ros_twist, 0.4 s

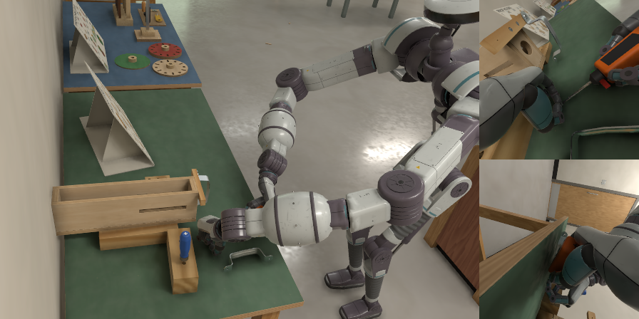R 752 206 832, 84 38 -40, -41 91 -1, 36, tips 26 31 154, 30 88 155, 5 86 154. L 883 267 800, 1 -1 -100, -44 90 -1, 0, tips 24 -49 133, 29 -66 135, 9 -56 79. Base. Camera 1146 1197 1888, -26 -76 -60, -97 23 13

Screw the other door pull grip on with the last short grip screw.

right_twist: {linear: {x: 0.006, y: 0.004, z: -0.004}, angular: {x: 0.00, y: 0.00, z: 0.00}}
right_gripper: {position: 0.020}
right_thumb: {thumb_x: 0.000, thumb_y: 0.000, thumb_z: 0.000}
right_index: {index_x: 0.000, index_y: 0.000, index_z: 0.000}
right_middle: {middle_x: 0.000, middle_y: 0.000, middle_z: 0.000}
left_twist: {linear: {x: 0.000, y: 0.000, z: 0.000}, angular: {x: 0.00, y: 0.00, z: 0.00}}
left_gripper: {position: 0.000}
left_thumb: {thumb_x: 0.000, thumb_y: 0.010, thumb_z: 0.006}
left_index: {index_x: -0.002, index_y: -0.008, index_z: 0.005}
left_middle: {middle_x: 0.000, middle_y: 0.003, middle_z: 0.002}
cmd_vel: {linear: {x: 0.000, y: 0.000}, angular: {z: 0.000}}
